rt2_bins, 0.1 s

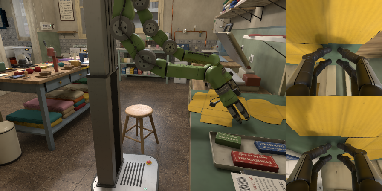R 612 -235 846, 62 -16 -77, 26 97 0, 13, tips 18 -14 146, 18 14 146, -18 14 146, -18 -14 146. L 720 172 846, 63 -17 -76, 26 97 0, 13, tips 18 15 147, 18 -14 147, -18 -14 147, -18 14 147. Base. Camera 247 -1042 1218, -12 94 -33, 99 12 0

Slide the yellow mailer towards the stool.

0 127 129 128 128 128 128 229 128 128 128 128 128 128 128 128 128 128 128 128 127 127 129 128 128 128 228 128 128 128 128 128 128 128 128 128 128 128 128 128 128 128
